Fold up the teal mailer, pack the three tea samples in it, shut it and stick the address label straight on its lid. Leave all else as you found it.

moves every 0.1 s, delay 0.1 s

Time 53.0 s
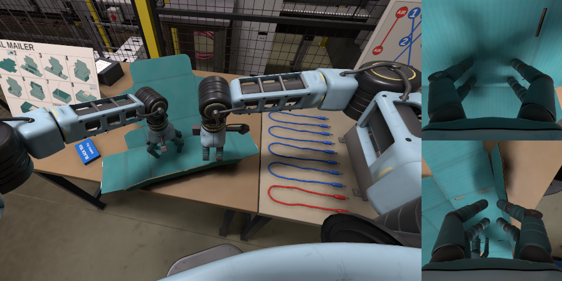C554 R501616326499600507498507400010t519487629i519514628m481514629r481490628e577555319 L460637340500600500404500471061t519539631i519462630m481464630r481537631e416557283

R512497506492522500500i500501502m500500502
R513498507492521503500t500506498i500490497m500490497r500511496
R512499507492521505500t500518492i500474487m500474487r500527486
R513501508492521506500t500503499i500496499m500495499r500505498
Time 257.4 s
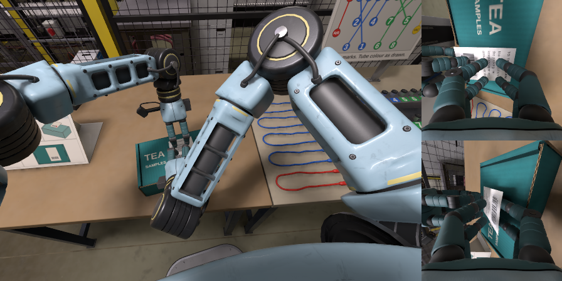C554 R480612315491556583522582447017t519484631i519518631m481516631r481484631e527535313 L476611330509594469473533590012t519514631i519486631m481486631r481515631e429542285

R501499499500497500500 L498502504499500499500
L498504505498500499500
R500499499500497500500 L499506505497500499500
L499508504495500499500
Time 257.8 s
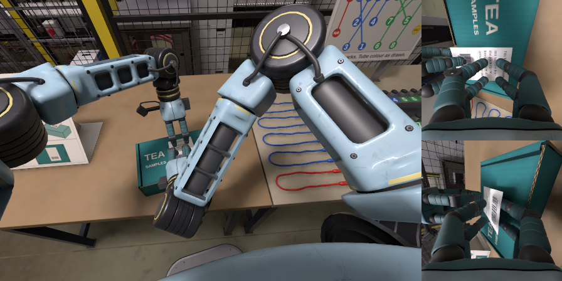C554 R481612315489556582523582448017t519484631i519518631m481516631r481484631e528535313 L475612332510594467473535590012t519514631i519486631m481486631r481515631e431543286

L499510503493500498500
L500511500493500498500
L501512498495500498500
L502509495497500499500
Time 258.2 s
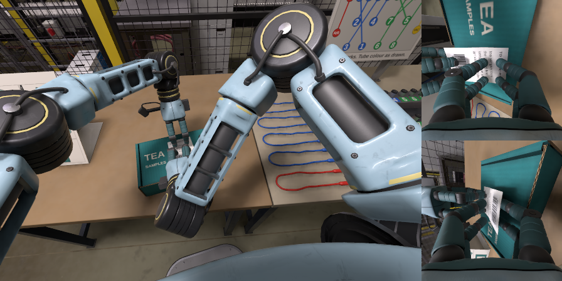C554 R480612315488556582524582448017t519484631i519518631m481516631r481484631e528534313 L475616333513591459474542587012t519514631i519486631m481486631r481515631e436549287

L502507492498500500500
L502506489498500500500r500502501
L503505489t500504502r500503502
Ri500500501 L502504491t500505502
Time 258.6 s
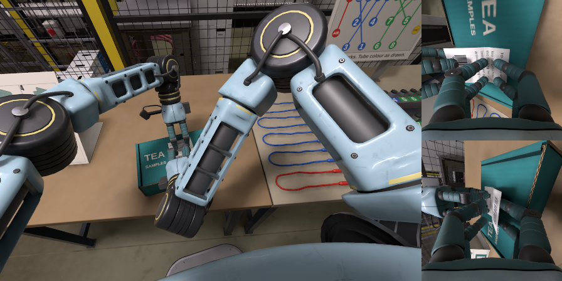C554 R480612315488556582524582448017t519484631i519518631m481516631r481484631e528534313 L476617331513589457474545586008t519510629i519486631m481486631r481511629e437551287

Lt500506502r500506503
Lt500507503
Lt500507503r500507503
Lt500508503r500507503
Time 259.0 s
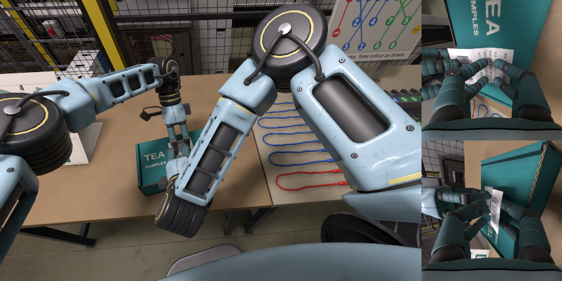C554 R480612315488556582524582448017t519484631i519518632m481516631r481484631e528534313 L476617330513589457474545585009t519511630i519486631m481486631r481511630e435550287

Lr500508503
Ri500500499 Lt500508503r500508503
Lt500509503r500509503
hold
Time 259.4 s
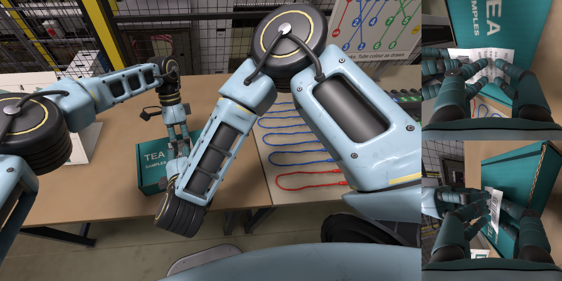C554 R480612315488556582524582448017t519484631i519518631m481516631r481484631e528534314 L476617330513589457474545585010t519512630i519486631m481486631r481512630e435550287

Lt500509503r500509503
R500499501 Lt500510503r500510503
hold
Lr500510503
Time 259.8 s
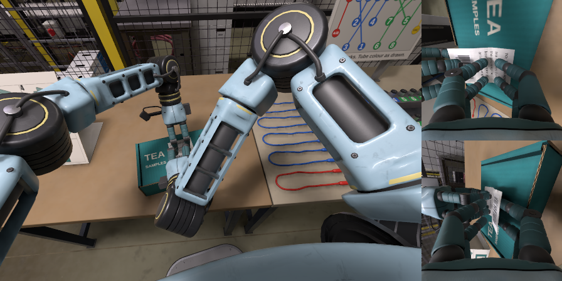C554 R480612316488556582524582448017t519484631i519517631m481516631r481484631e528534314 L476617330513589457474545585010t519512630i519486631m481486631r481512631e435550287

Lt500510503r500511503
Lt500511503
hold
Ri500500501 L500507498r500511503
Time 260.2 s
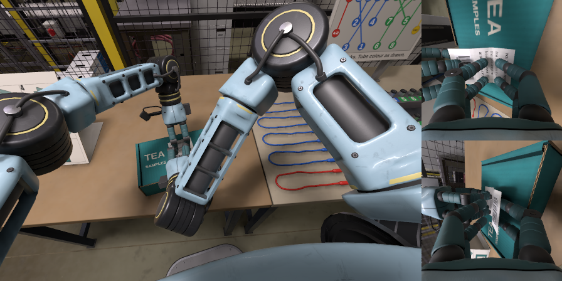C554 R480612316488556582524582448017t519484631i519517631m481516631r481484631e528534314 L476616330513589457474545585011t519513630i519486631m481486631r481513631e435550287

L500509498t500511504
R501500499 L500510498r500511503
R501500498 Lr500512504
R501500497 Lt500512504
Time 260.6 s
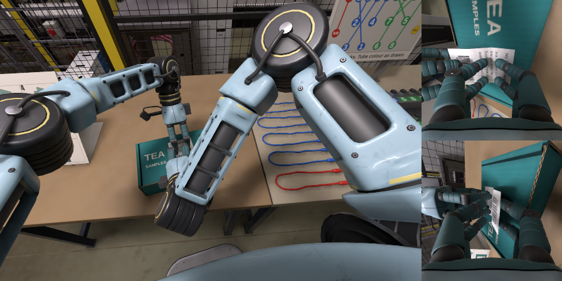C554 R480612316488556582524582448017t519484631i519517631m481516631r481484631e528534314 L476617331513589457474545586010t519512630i519486631m481486631r481512630e436551288

R501499496i500501500 Lt500513504r500513504
R502499494 Lt500514504r500514504
R502498493 Lr500515504
R503498492i500498498 Lt500515504
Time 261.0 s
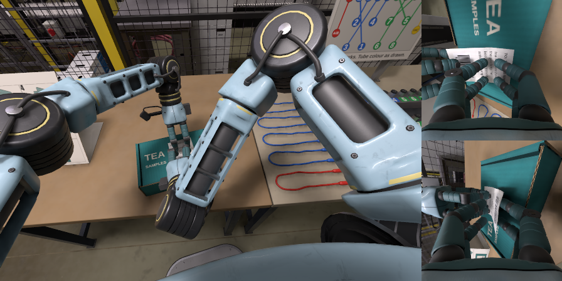C554 R481612315488556582524582448019t519484631i519519632m481516631r481484631e528534314 L476617330513589457474545585009t519511630i519486631m481486631r481511630e436550287

R503497492 Lt500516504r500516504
R504497491 Lt500516505r500517505
R504497491i500497498 Lt500515504r500515504
R503498493 Lt500514504
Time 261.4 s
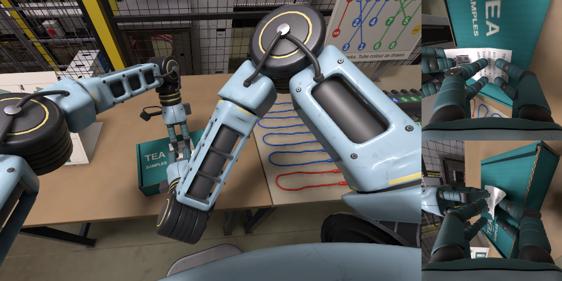C554 R481611313488555582524582448018t519484631i519519632m481516631r481484631e528535313 L476617330513589457474545585011t519513631i519486631m481486631r481512630e436550287

Lr500515504
Ri500497498 Lt500515504r500516504
Lt500516504
Lr500517504
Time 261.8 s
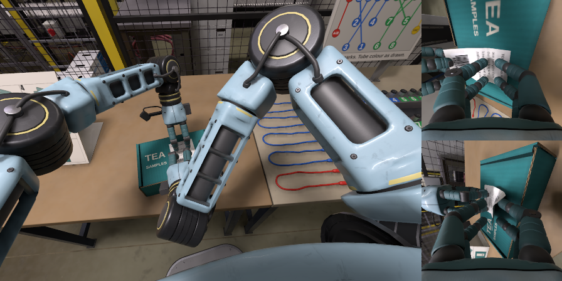C554 R481611312488556582524582448017t519484631i519518631m481516631r481484631e527535313 L476617330513589457474545585010t519512631i519486631m481486631r481512630e436550287

Ri500498498
R502499497 Lt500517504
R502499494 L500510498r500518504
R503499491
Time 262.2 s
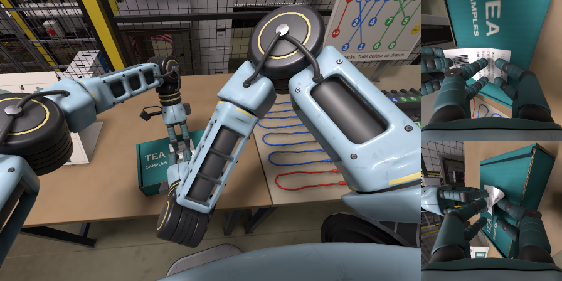C554 R482611312488556582524582448017t519484631i519517630m481516631r481484631e527535314 L476617330513589457474545585010t519512631i519486631m481486631r481512630e436550288

R504498489 Lt500518504
R504498489i500498499 Lr500519504
Lt500519505r500520505
R501499497i500499500 Lt500519505r500520505
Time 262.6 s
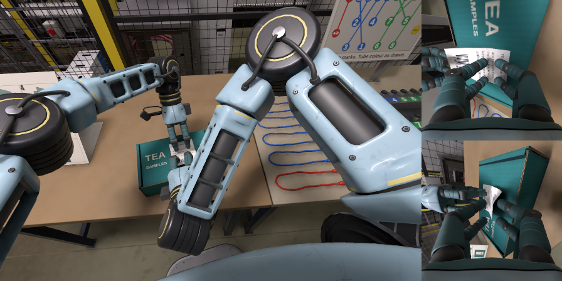C554 R482610309488556582524582448016t519484631i519516630m481516631r481484631e526535313 L476617331513589457474545585011t518513630i519486631m481486631r481513630e436550288

Ri500500501 L499511499
Lt500518504
hold
R500500501
